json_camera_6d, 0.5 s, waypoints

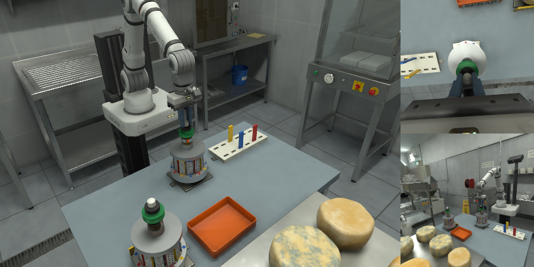R -53 -41 1025, 3 84 55, -79 35 -50, 20. Base. Camera 777, -4 -84 -54
{"arm": {"position": [-0.053, -0.041, 1.025], "rotation": [0.608, 0.418, -0.675, -0.793, 0.354, -0.496], "gripper": 0.020}, "base": [0.000, 0.000, 0.000]}

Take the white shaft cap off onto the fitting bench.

{"arm": {"position": [-0.054, -0.059, 1.012], "rotation": [0.608, 0.418, -0.675, -0.793, 0.354, -0.495], "gripper": 0.000}, "base": [0.000, 0.000, 0.000]}
